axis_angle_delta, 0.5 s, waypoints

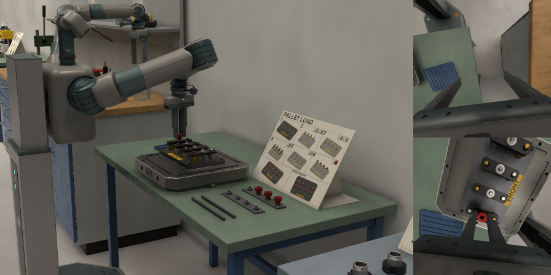R 474 -137 151, 0 0 -100, -98 -21 0, 28. L 541 469 393, 0 0 -100, 0 100 0, 128. Base. Camera -514 -2217 703, 46 86 -24, 88 -47 0

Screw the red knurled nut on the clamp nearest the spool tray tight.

right position: -0.1 0.0 0.0; rotation: -0.01 0.00 1.00 34.6; gripper: 3.8
left position: 0.0 0.0 0.0
